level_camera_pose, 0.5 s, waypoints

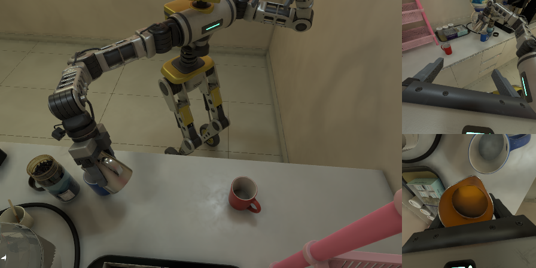R -246 578 304, 25 91 -33, 1 34 94, 79. L 242 353 824, -51 43 -74, -74 22 64, 110. Camera 749, 2 80 60, 100 -2 0
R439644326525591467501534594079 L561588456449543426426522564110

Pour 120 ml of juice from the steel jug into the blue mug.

R442654325536585462505539592069
